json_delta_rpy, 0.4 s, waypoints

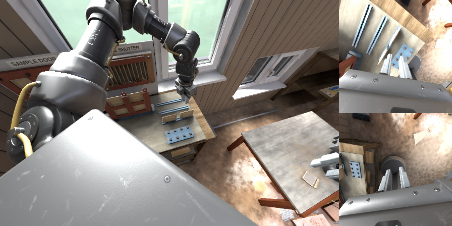R 380 -260 390, 0 0 -100, -29 -96 0, 22. L 510 209 240, 6 -6 -100, -33 -94 3, 20. Base. Head 34 54. Camera 110 40 708, 48 33 -81, 56 -83 0

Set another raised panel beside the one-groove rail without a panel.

{"right": {"position": {"x": 0.0, "y": 0.5, "z": 0.0}}, "left": {"position": {"x": 58.8, "y": -21.7, "z": -111.7}, "rotation": {"roll": 0.7, "pitch": -3.9, "yaw": -19.9}}, "head": {"pan": -0.1, "tilt": 0.0}}
